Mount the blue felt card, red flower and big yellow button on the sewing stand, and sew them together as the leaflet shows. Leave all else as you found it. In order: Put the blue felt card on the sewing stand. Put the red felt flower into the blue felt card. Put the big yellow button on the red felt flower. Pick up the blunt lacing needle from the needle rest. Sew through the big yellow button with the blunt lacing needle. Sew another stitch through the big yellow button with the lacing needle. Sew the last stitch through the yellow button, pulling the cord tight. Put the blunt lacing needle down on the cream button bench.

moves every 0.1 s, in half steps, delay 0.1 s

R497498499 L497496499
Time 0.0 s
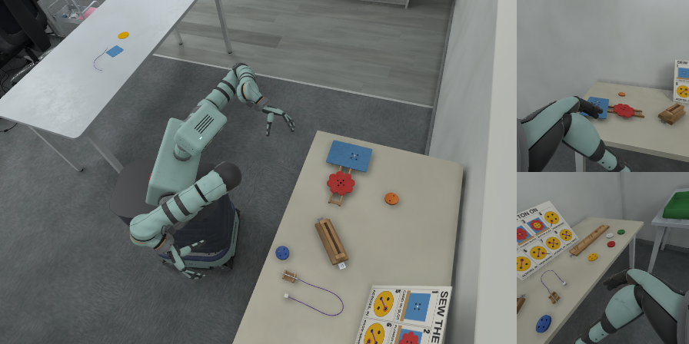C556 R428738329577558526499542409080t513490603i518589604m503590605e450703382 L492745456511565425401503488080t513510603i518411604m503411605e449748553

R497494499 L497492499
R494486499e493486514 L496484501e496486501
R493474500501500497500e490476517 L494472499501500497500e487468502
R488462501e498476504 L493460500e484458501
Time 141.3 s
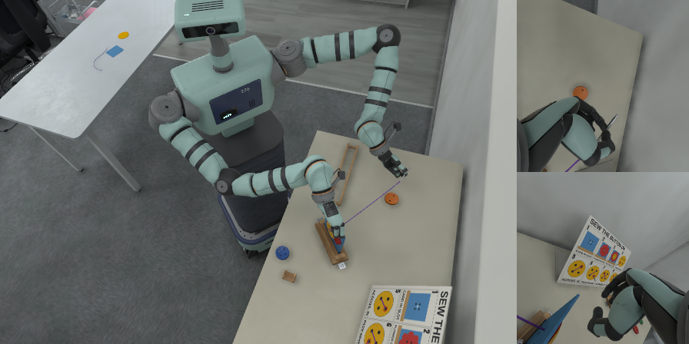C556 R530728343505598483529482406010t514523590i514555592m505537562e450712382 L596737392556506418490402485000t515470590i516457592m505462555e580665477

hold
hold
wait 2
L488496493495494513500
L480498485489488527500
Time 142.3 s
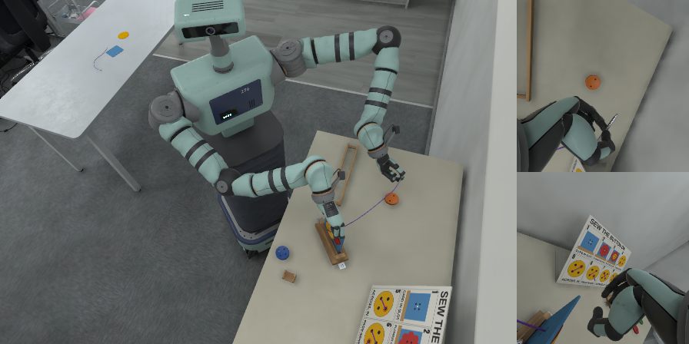C556 R530728343505598483529482406010t514523590i514555592m505537562e450712382 L592738388563512423513401495000t515470590i516457592m505462555e580665475

L477496484487488531500
L479496483488486532500
L479498483488486532500
L476498482487486531500
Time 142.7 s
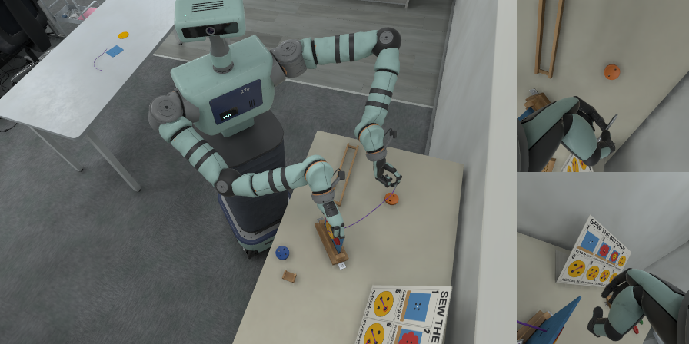C556 R530728343505598483529482406010t514523590i514555592m505537562e450712382 L587738384567521428536407507000t515470590i516457592m505462555e580666474

L476498482488486529500
L479498483488488529500
L479498483487488531500
L478498486487486531500
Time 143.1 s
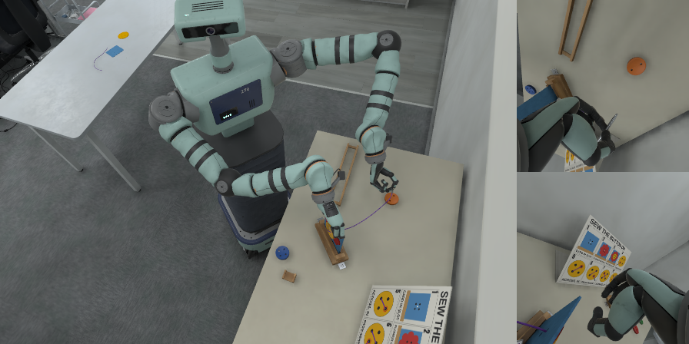C556 R530728343505598483529482406010t514523590i514555592m505537562e450712382 L583739380568530433555419520000t515470590i516457592m505462555e580667472

L480498485487486531500
L479500483487486531500
L479502483487486531500
L480502485487488531500
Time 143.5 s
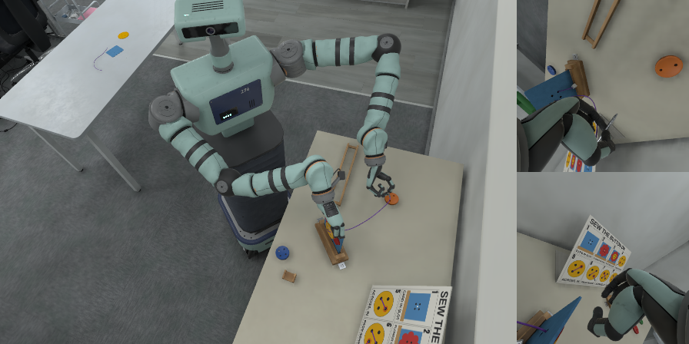C556 R530728343505598483529482406010t514523590i514555592m505537562e450712382 L579740376567540437570437535000t515470590i516457592m505462555e580670472

L481502486487488531500
L481502486487486531500t500496498m500500501
L481502486487486531500
L481504486487486531500
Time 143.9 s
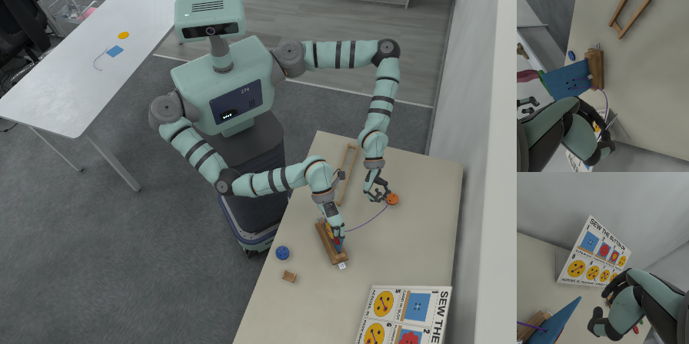C556 R530728343505598483529482406010t514523590i514555592m505537562e450712382 L575741373563550440578459548000t515470590i516457592m505462555e581675472

L481504486487486531500
L481504486487488531500
L484506487487488531500i501505497
L484506487487486531500
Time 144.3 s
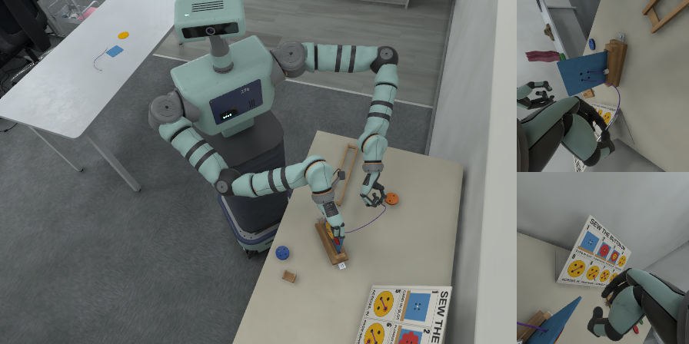C556 R530728343505598483529482406010t514523590i514555592m505537562e450712382 L571743369556558441579483559000t514469590i516457592m505462555e581682473

L482508488487486531500i500504498
L484508487486486529500
L484508487486486529500t501495498i500505497m500500499
L485508488487486531500m500500498
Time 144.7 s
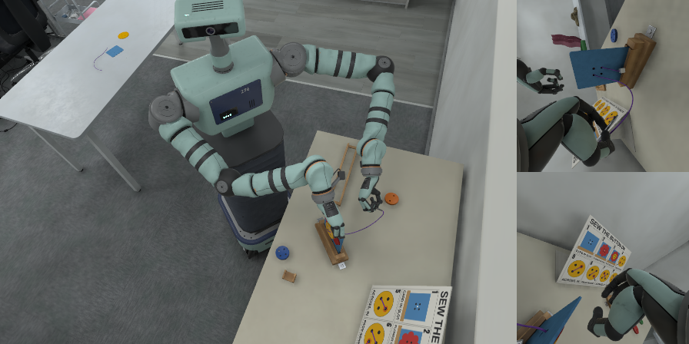C556 R530728343505598483529482406010t514523590i514555592m505537562e450712382 L568746366548565441573508568000t514469590i516457592m505462555e581694474

L485508488487486531500t501494497i501506496
L482508488486486529500
L482506488486486529500m500500499
L482506488487486531500t501493497i501507496
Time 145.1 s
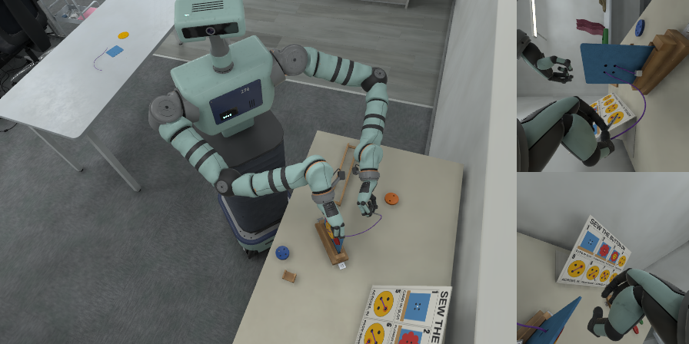C556 R530728343505598483529482406010t514523590i514555592m505537562e450712382 L564749363538570439561531573000t514469590i516458592m505462554e578707476

L481508489487486531500t502493497
L481508489486486529500i501507495
L482508491486486529500
L481506489487484531500
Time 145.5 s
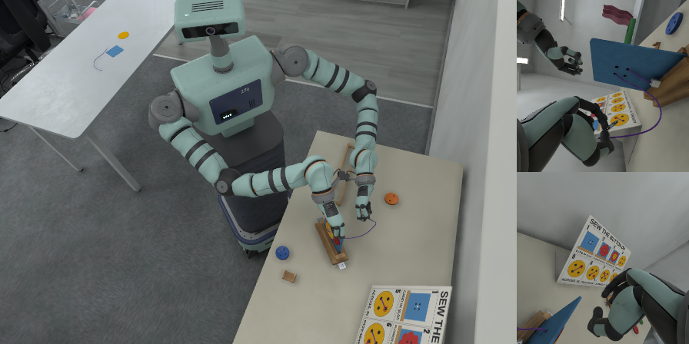C556 R530728343505598483529482406010t514523590i514555592m505537562e450712382 L561751360528572436543550575000t513469590i518458592m505462553e571722477

L479506490487484531500
L478506493486486529500
L477504494486486529500
L476504492487486531500
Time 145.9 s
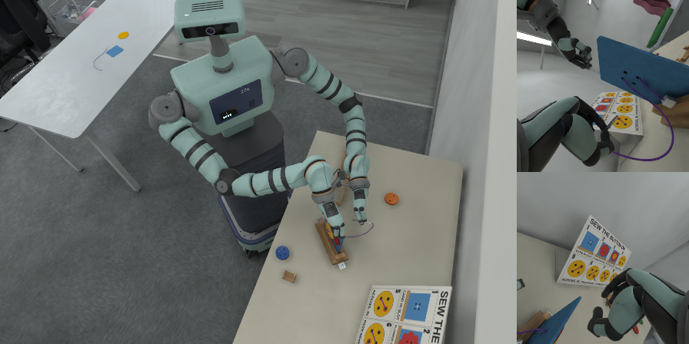C556 R530728343505598483529482406010t514523590i514555592m505537562e450712382 L556753358518571432521565573000t514469590i516458592m505462553e560736478

L474504493487484531500
L472504495486484529500t502494497i501506496
L472502495486486529500t502493497
L474500493489488527500i501507496
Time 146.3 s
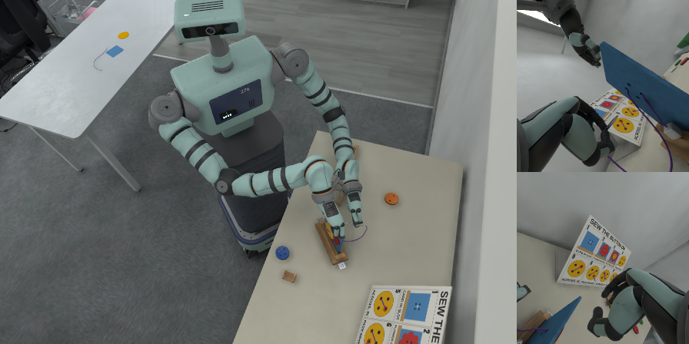C556 R530728343505598483529482406010t514523590i514555592m505537562e450712382 L551755356510567426496574567000t514469590i517458592m505462553e545749477

L483500497492492517500t502494497i499506496
Lt502495498i499505497
L498498501498498501500t502497499i501503498
Lm500500501
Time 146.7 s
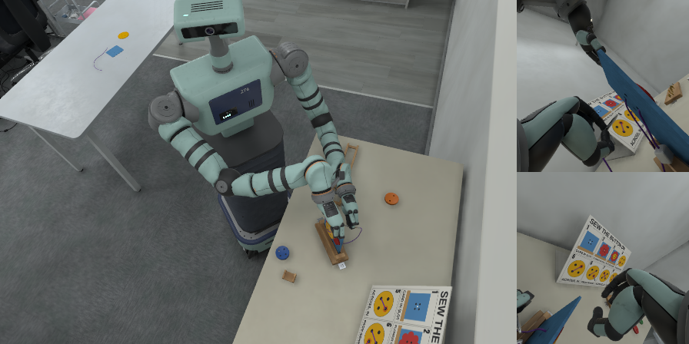C556 R530728343505598483529482406010t514523590i514555592m505537562e450712382 L548755355505563423482577562000t514469590i516458592m505462553e535753476

Lm500500502
L496496501
hold
hold
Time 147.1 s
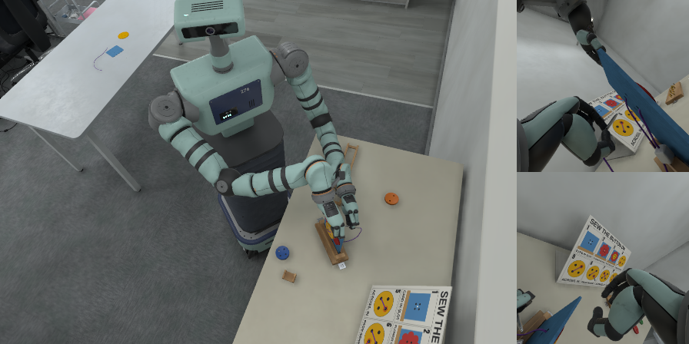C556 R530728343505598483529482406010t514523590i514555592m505537562e450712382 L548755355505563423481577561000t515469590i516457592m505462554e534754476

hold
hold
hold
hold
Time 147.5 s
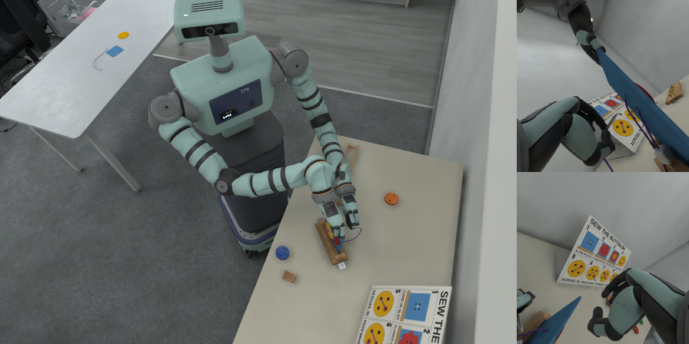C556 R530728343505598483529482406010t514523590i514555592m505537562e450712382 L547755355505563423481577561000t515469590i516457592m505462555e534754476

hold
hold
hold
hold
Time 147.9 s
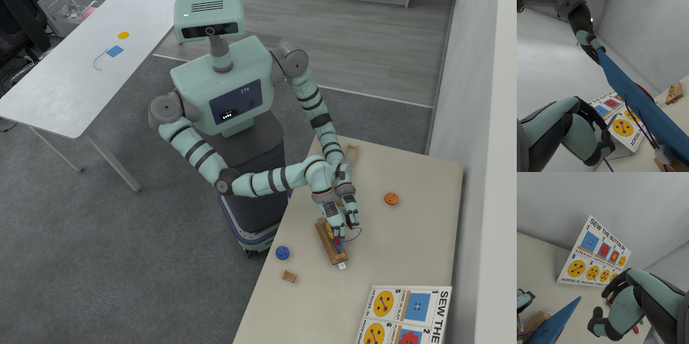C556 R530728343505598483529482406010t514523590i514555592m505537562e450712382 L547755355506563423481577561000t515469590i516457592m505462555e534754476

L492498496503490493500
L486502490504480485500
L482504488504476485500t500496498i500505497
L483504490503478486500t500495498i501506497
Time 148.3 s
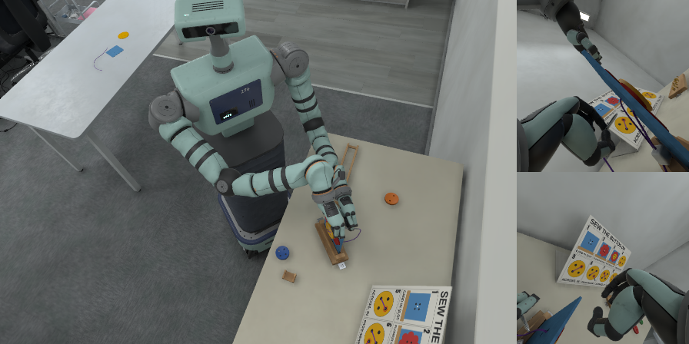C556 R530728343505598483529482406010t514523590i514555592m505537562e450712382 L546756353517564425480577561000t515469590i516457592m505462555e526756473

L488502493503486491500i501506496m500500499
L493498497502492496500t501494497i501507496
L494496499501496497500t501496498i501504497
L493498500t501497499
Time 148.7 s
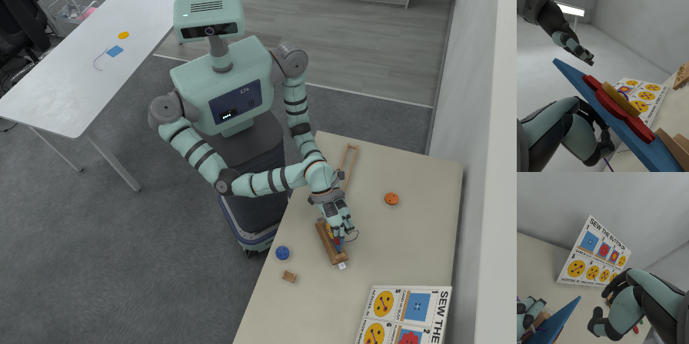C556 R530728343505598483529482406010t514523590i514555592m505537562e450712382 L545757352527564428479577561000t514469590i518458592m505462554e512757468

L490496499m500500501
L490496499i500504498e506498498
L490496499
L489496498500502500500
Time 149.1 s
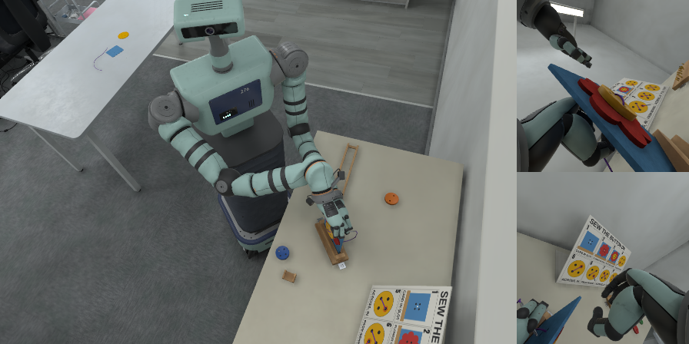C556 R530728343505598483529482406010t514523590i514555592m505537562e450712382 L543757351528564428479577560000t514470590i516457592m505462555e511757468

L490496499499508503500
L491494501499514506500
L492492503498522508500t502496498
L494492506497528509500
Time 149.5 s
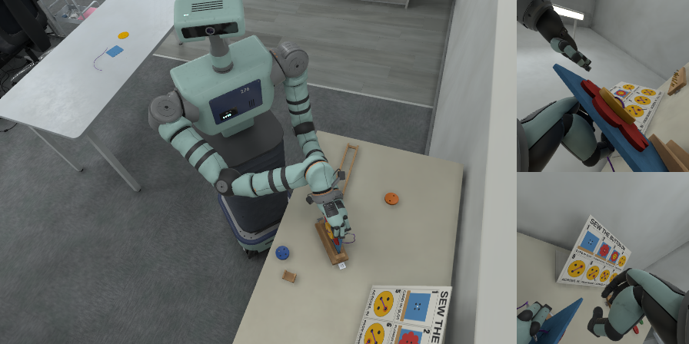C556 R530728343505598483529482406010t514523590i514555592m505537562e450712382 L541757351520564426481577562000t514470590i516457592m505462555e516757469

L493492504497526509500t502495498i501505497
L492494503497518507500t502494497i501505496m500500499
L488496501499510503500i500506496
L483496497m500500498
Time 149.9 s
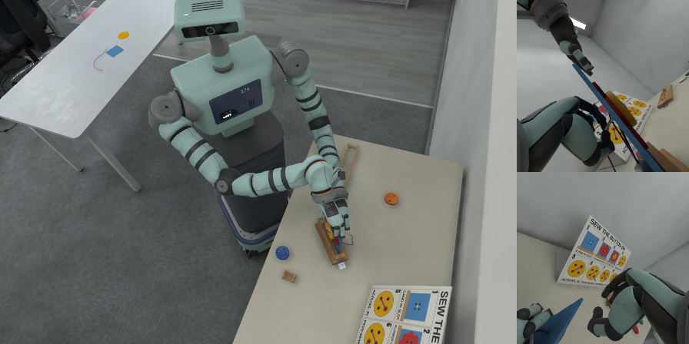C556 R530728343505598483529482406010t514523590i514555592m505537562e450712382 L540756352505564423487577563000t514469590i518458592m505462554e532754473

L483496497t501497499i499503498m500500499
L483496497t502496499m500500501
hold
L496496501t501496499
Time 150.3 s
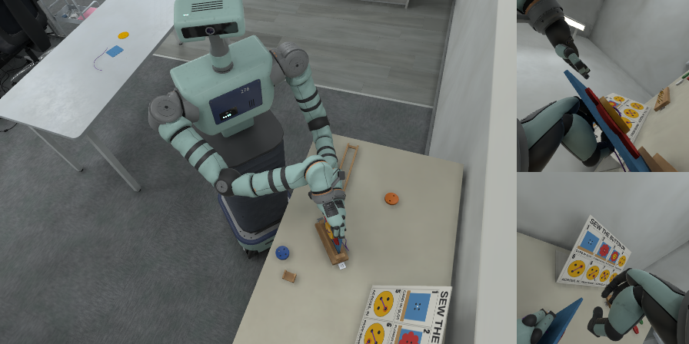C556 R530728343505598483529482406010t514523590i514555592m505537562e450712382 L537756351504564423487577563000t514470590i516457592m505462554e531754472

hold
hold
hold
hold
hold
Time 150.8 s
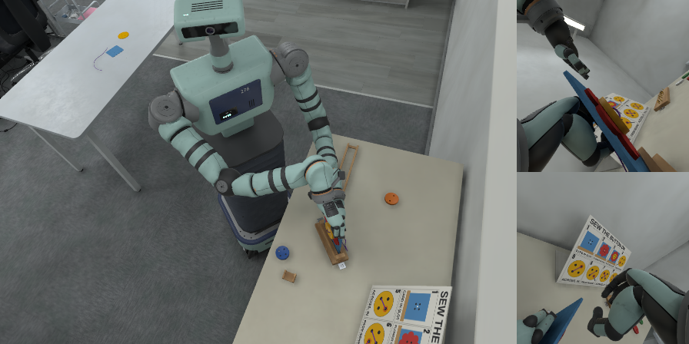C556 R530728343505598483529482406010t514523590i514555592m505537562e450712382 L537756351504564423487577563000t514470591i516457592m505462554e531754472

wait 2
L502496503
L508496504
L513496505
L516496506
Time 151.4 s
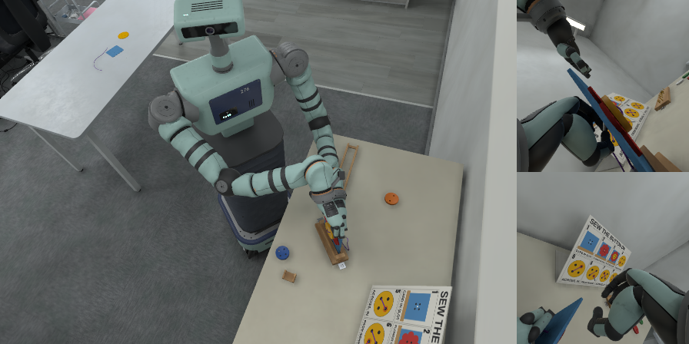C556 R530728343505598483529482406010t514523590i514555592m505537562e450712382 L538756351503564423487577563000t514470591i516457592m505462554e532754472

L517496508
L523496509
L524496510
L523496509
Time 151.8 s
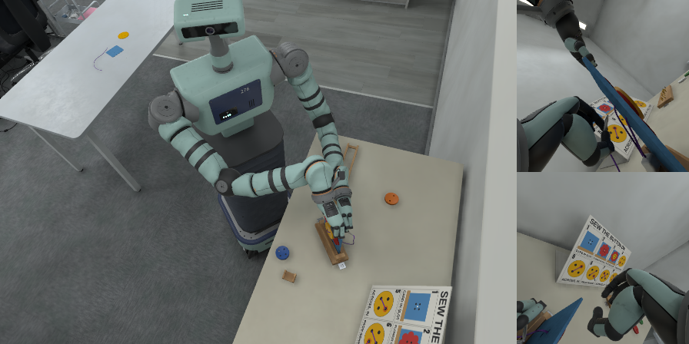C556 R530728343505598483529482406010t514523590i514555592m505537562e450712382 L543756353504564423487577563000t514470591i516457592m505462554e536752474

L513496505
hold
hold
hold
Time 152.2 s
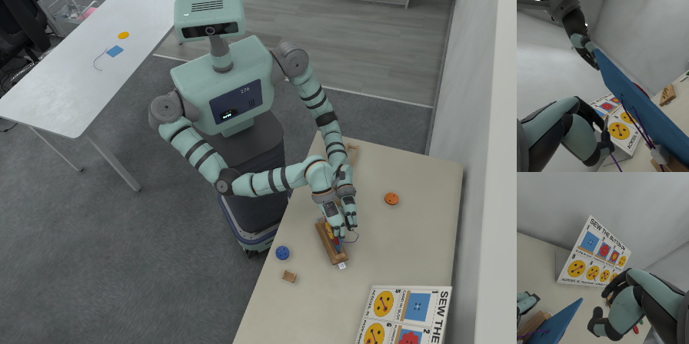C556 R530728343505598483529482406010t514523590i514555592m505537562e450712382 L546756354503564423487577563000t514470591i516457592m505462554e539751475

hold
hold
hold
hold
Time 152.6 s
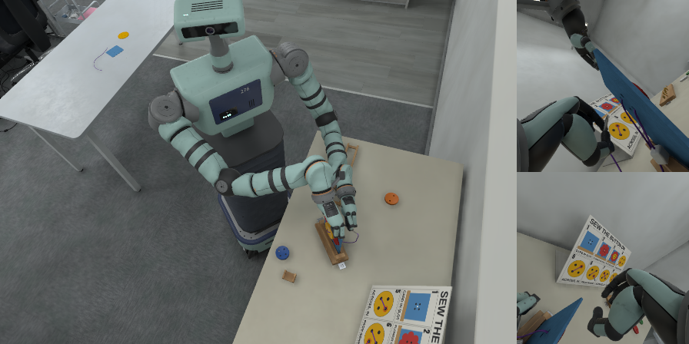C556 R530728343505598483529482406010t514523590i514555592m505537562e450712382 L546756354504564423487577563000t514470591i516457592m505462554e539751475

hold
L498496501
hold
hold
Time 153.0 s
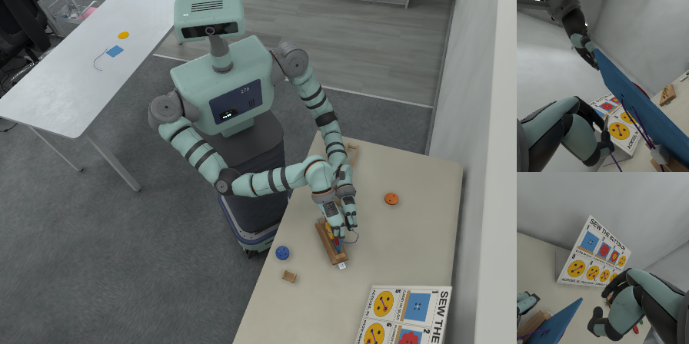C556 R530728343505598483529482406010t514523590i514555592m505537562e450712382 L546756354504564423487577563000t514470591i516457592m505462554e539751475

hold
hold
L514504514514498503500
L532510526529496504500
L539512529534494504500m500500501
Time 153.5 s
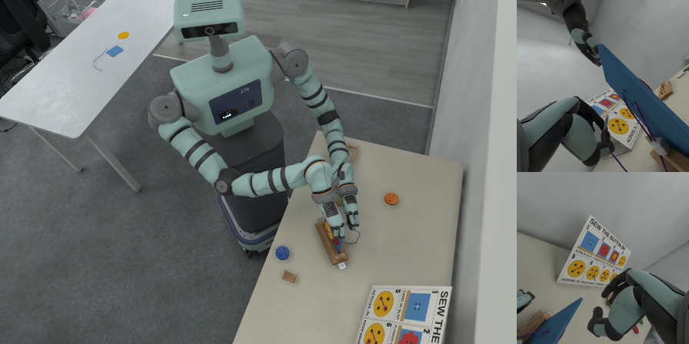C556 R530728343505598483529482406010t514523590i514555592m505537562e450712382 L549757356504569428486572568000t514470591i516457592m505462554e541750476

L541512528534494504500t501496498i501505497
L541512528534494504500t501495498m500500499e560456503
L539512529536494503500t501494497i501506496e555454499
L538512528536494503500i502507496e544458494
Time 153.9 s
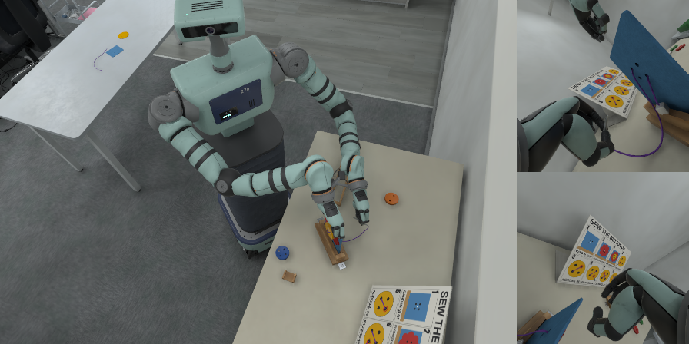C556 R530728343505598483529482406010t514523590i514555592m505537562e450712382 L558761363504586448480551584000t514469590i516457592m505463554e554742478

L534516525535496505500t502493497m500500499e538462489
L529518522534496504500
L522522514533494502500
L510526508531494503500i502507495
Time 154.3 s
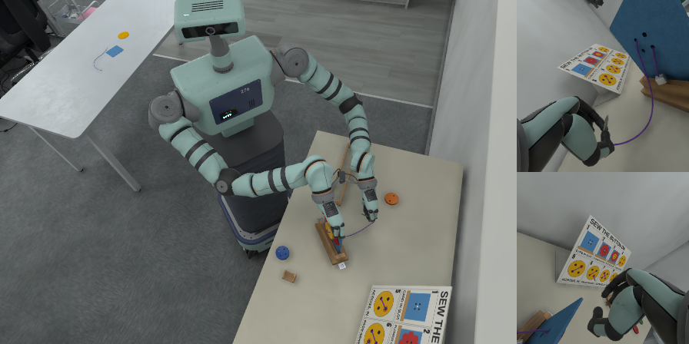C556 R530728343505598483529482406010t514523590i514555592m505537562e450712382 L566766369503596472476527593000t514469590i516458592m505463553e562735477

L499530503531496503500
L493532497528496503500
L489530495524496503500
L487522495516498502500
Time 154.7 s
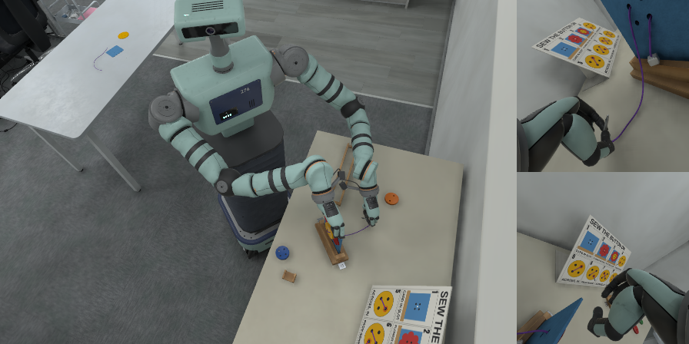C556 R530728343505598483529482406010t514523590i514555592m505537562e450712382 L566774369501600494472506596000t514469590i516458591m505463553e562732469

L482512495507498500500t501494497i501506496
L481508496i501505497
L481506496502500499500t501497499i500503498
L481508496m500500501
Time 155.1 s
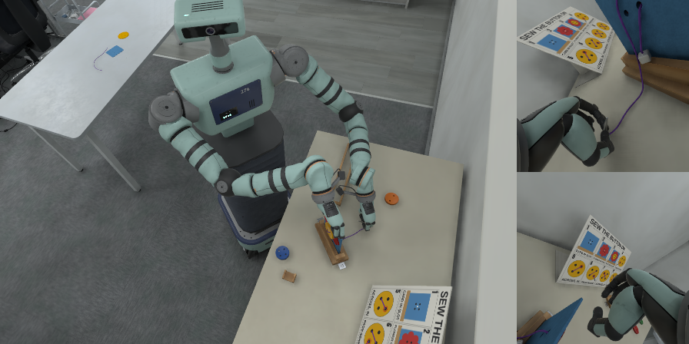C556 R530728343505598483529482406010t514523590i514555592m505537562e450712382 L563778368500600500470500596000t513469590i517458592m505463553e560733465

L481508496
L482508498m500500502
L483510497
L486510497
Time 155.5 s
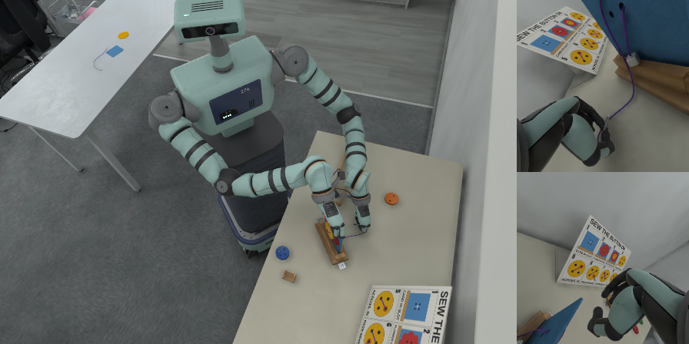C556 R530728343505598483529482406010t514523590i514555592m505537562e450712382 L559781367500600500471500596000t514470591i516457592m505463555e558734464

L490508499
L490508499
L490508499t501497499
L493504500t500499500i500501500
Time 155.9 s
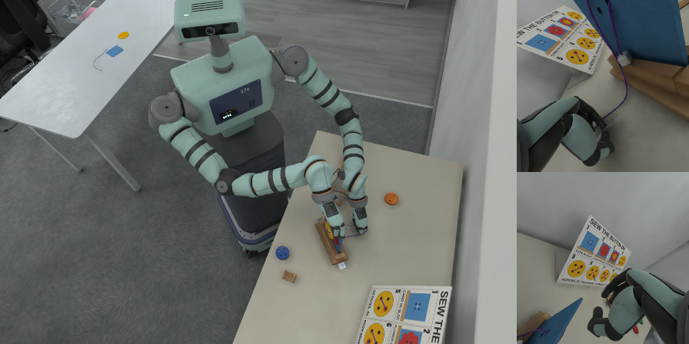C556 R530728343505598483529482406010t514523590i514555592m505537562e450712382 L557783367500600500471500596000t514470591i516457592m505463555e556736463

Lt500501500i500499500
Lt500501500i500499500
Lt500502500i500498500
Lt500503500i500498500
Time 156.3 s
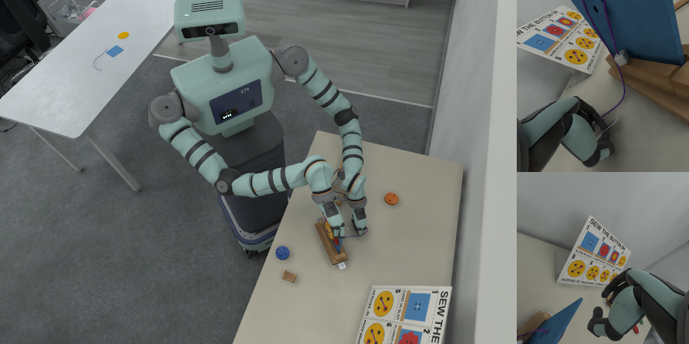C556 R530728343505598483529482406010t514523590i514555592m505537562e450712382 L557784367500600500471500596000t514471591i516456592m505463555e556736463

Lt500506500i499493500m500500501
Lt500506500i498490499m500501504
Lt501503500m500500505
Lt501500500m500500505
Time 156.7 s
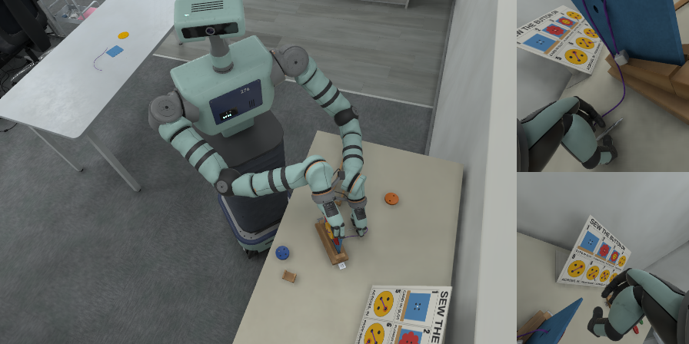C556 R530728343505598483529482406010t514523590i514555592m505537562e450712382 L557784367500600500471500596009t514477591i515448592m505463558e556736463

Li500499500m500500503
hold
Lm500500501
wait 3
L503496501500512500500
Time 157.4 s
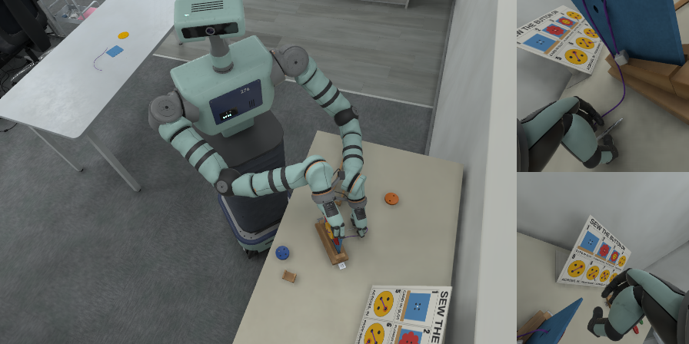C556 R530728343505598483529482406010t514523590i514555592m505537562e450712382 L557784367500600500471500596009t515476591i515445591m505463562e556736463

L507496503500522500500
L505498504498518501500
L501500502498510501500
L498500501500504500500
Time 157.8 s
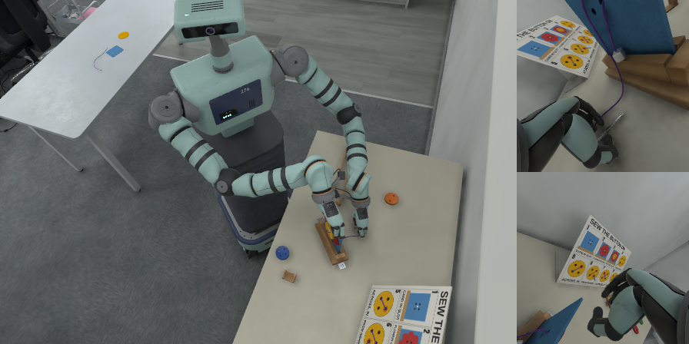C556 R530728343505598483529482406010t514523590i514555592m505537562e450712382 L558784367500600500482500598009t515476591i515445591m505463562e558734464

hold
hold
Lt500498500i500502501
Lt500496500i500504501
Lt500496500i500505500
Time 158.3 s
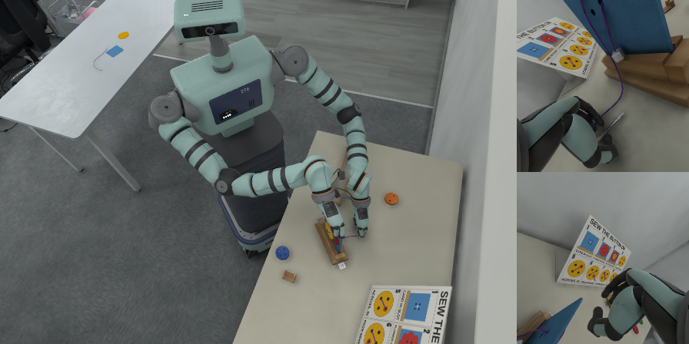C556 R530728343505598483529482406010t514523590i514555592m505537562e450712382 L558784367500600500484500599008t515475591i515446591m505463562e558734463

Lt500497500i501505500
Lt500498500i501505500
Li500504501
Lt500498500i500504500
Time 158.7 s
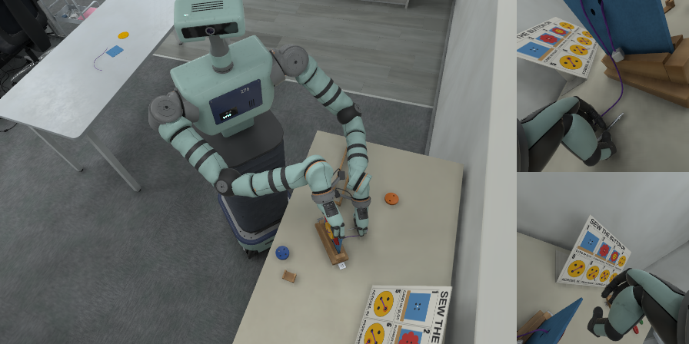C556 R530728343505598483529482406010t514523590i514555592m505537562e450712382 L558784367500600500484500599001t515471590i516453591m505463562e558734463

Lt500497500i500504500
Lt500496500
Lt500496500
Lt500499499i500501499
Lt501498498i501503498m500500498
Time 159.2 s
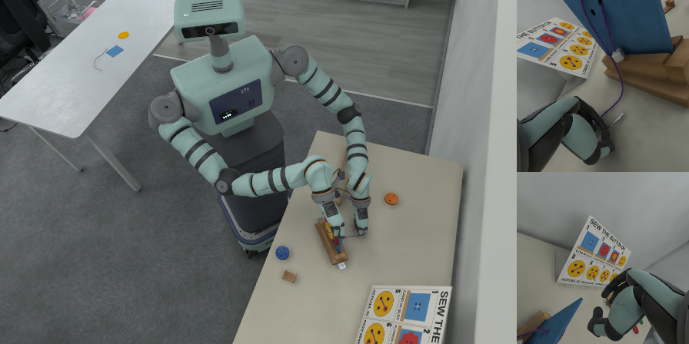C556 R530728343505598483529482406010t514523590i514555592m505537562e450712382 L558784367500600500484500599000t515469591i516456592m506463562e558734463

L498498501m500500497
L498490501t501497498i501504498
L498482501t500497499m500500497
L498466501t500496498
L496452501
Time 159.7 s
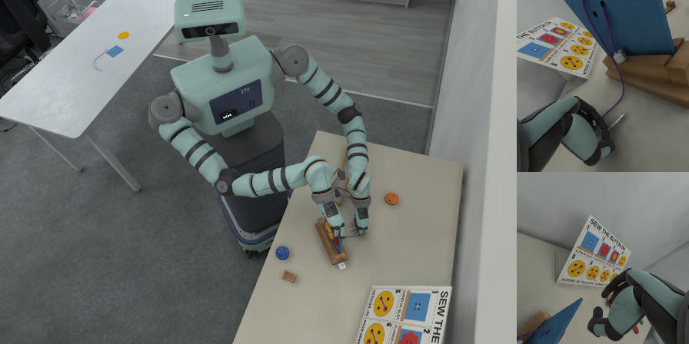C556 R530728343505598483529482406010t514523590i514555592m505537562e450712382 L559783367500600500483500599000t515469590i517457591m506463559e559733464

L496446501497500499500i500504498m500500497
L497446499494500499500
L496452498490500499500
L492460496483500500500m500500498
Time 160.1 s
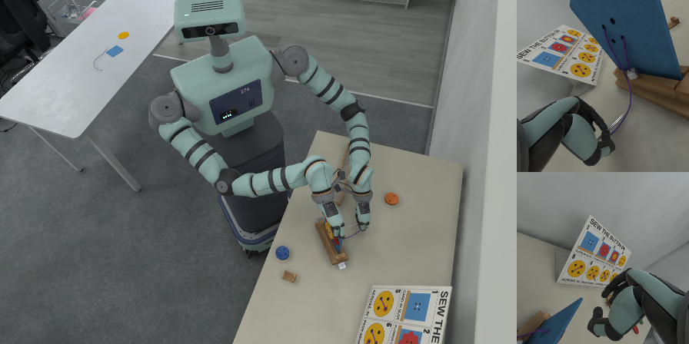C556 R530728343505598483529482406010t514523590i514555592m505537562e450712382 L558772367501600498483503599000t515469590i516457591m506463555e562731464

L492466496476498500500
L493470493471498500500
L492476491470498498500
L490480492467498498500
